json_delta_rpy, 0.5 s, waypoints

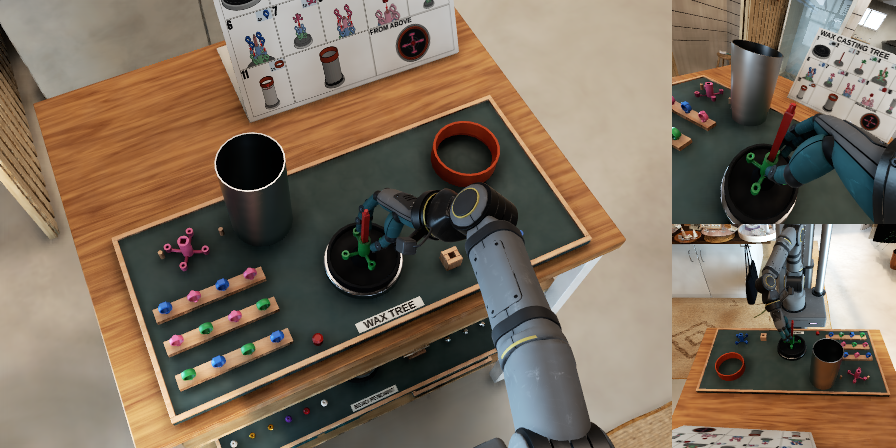R 494 -16 100, -1 44 -90, 100 -2 -1, 23, tips 12 21 105, 20 57 106, 5 57 106. Base. Camera 103 209 968, 43 -19 -88, -41 -91 -1

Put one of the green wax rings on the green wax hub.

{"arm": {"position": {"x": 33.2, "y": -8.7, "z": 61.1}, "rotation": {"roll": -7.3, "pitch": -4.4, "yaw": 16.4}, "grip": 0.33, "thumb": {"thumb_x": 0.0, "thumb_y": -2.0, "thumb_z": 0.0}, "index": {"index_x": 0.0, "index_y": 1.5, "index_z": 0.0}, "middle": {"middle_x": 0.0, "middle_y": 1.5, "middle_z": 0.0}}, "base": {"forward": 0.0, "left": 0.1, "turn_left": 0.0}}
